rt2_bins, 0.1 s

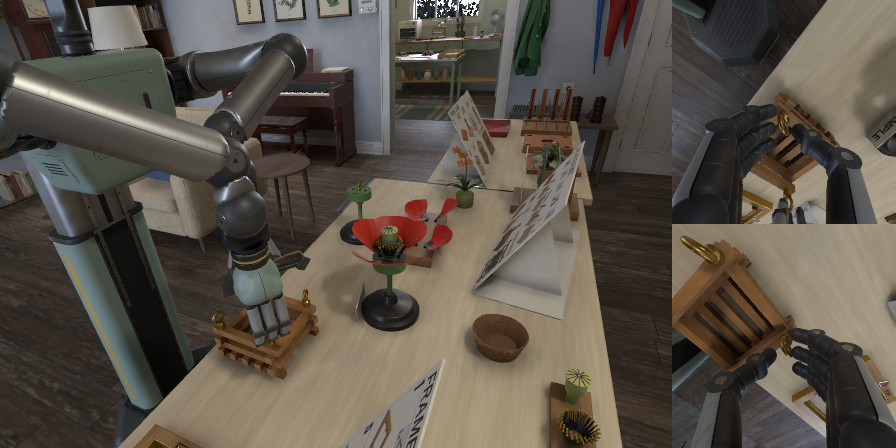R 554 -175 119, 0 0 -100, 80 -60 -1, 16, tips 0 -18 144, 23 17 146, 0 16 147, -23 16 146. L 442 -43 120, 0 0 -100, 82 57 0, 17, tips 0 18 145, 23 -16 146, 0 -17 147, -23 -16 147. Base. Camera 919 -588 607, -39 79 -48, 91 41 -7

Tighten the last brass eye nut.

0 128 128 125 128 128 140 230 128 128 128 128 128 128 128 130 128 128 128 128 128 128 125 128 128 141 238 128 128 128 128 128 128 128 128 128 128 128 128 128 128 128
